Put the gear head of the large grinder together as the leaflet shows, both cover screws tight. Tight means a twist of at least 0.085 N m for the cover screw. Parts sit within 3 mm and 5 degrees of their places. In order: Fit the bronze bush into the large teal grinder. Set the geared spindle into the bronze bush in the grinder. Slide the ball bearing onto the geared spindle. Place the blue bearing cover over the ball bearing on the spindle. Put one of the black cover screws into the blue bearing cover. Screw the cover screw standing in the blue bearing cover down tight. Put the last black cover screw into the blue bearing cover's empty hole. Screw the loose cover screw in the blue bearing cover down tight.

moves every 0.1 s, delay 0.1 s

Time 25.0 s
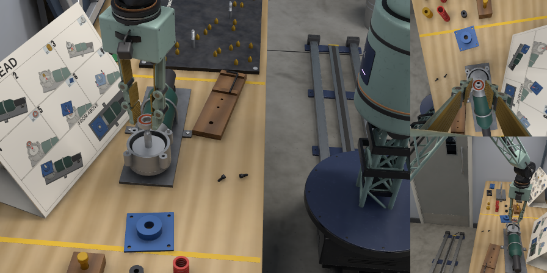C540 R470681480500600500407500537039e548523530

R499511500
R500512500
R500513500
R500513500
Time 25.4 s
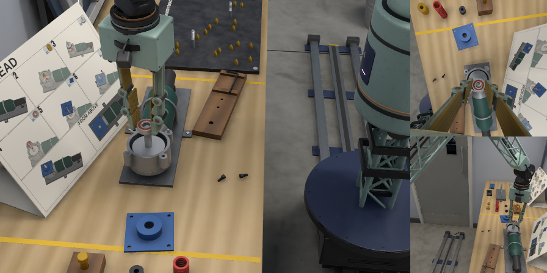C540 R470685480501600502407500537039e546526528

R500512500
R500512500
R500512500
R500513500
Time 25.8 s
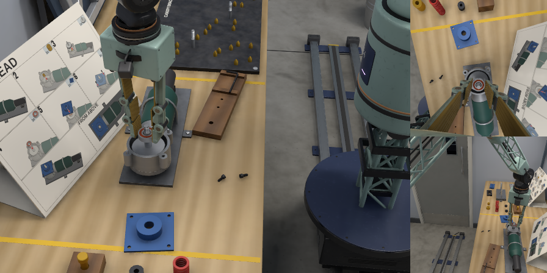C540 R470691480500600502407500537039e544528527

R500512500
R500510500
R500507500
R500503500
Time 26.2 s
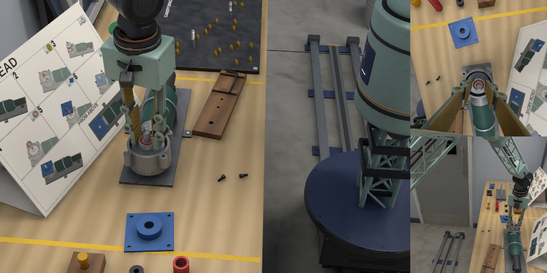C540 R470696480500600502407500537039e542531525

hold
hold
R499501501500500500510
R499500501500500500507
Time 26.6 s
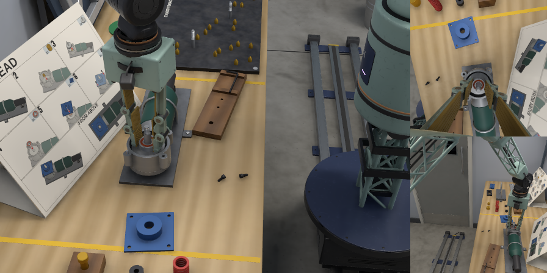C540 R470696480500600502407500537039e542531525

hold
hold
hold
hold
hold
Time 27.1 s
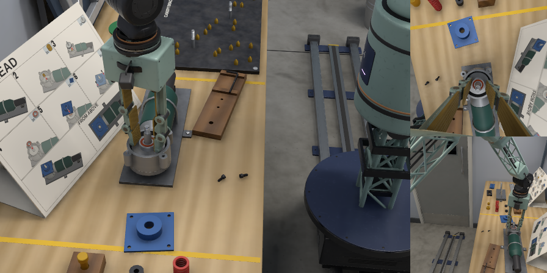C540 R470696480500600502407500537046e542531526

hold
R500498500
R500495499
R501488497
R501482494
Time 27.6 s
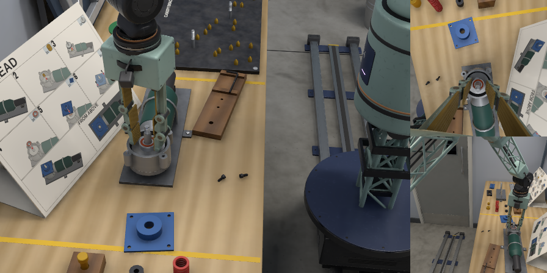C540 R470695480500600502407500537046e542531526

R501479485
R501483475500500500522
R503493464
R503502456
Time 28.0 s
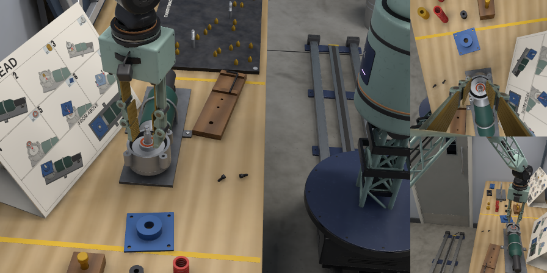C540 R470687472500600501407500537046e545528524

R503511453
R503514453499500500500
R503516453
R503518455
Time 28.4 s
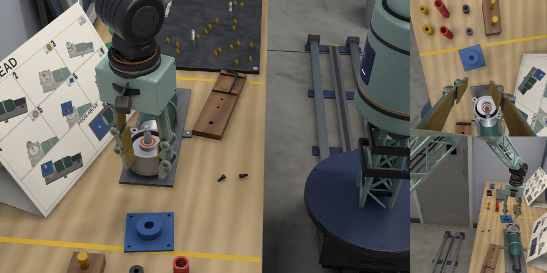C540 R471691452501600502407500537068e546537513

R503521458498500501500
R503522464
R502520474
R501517484
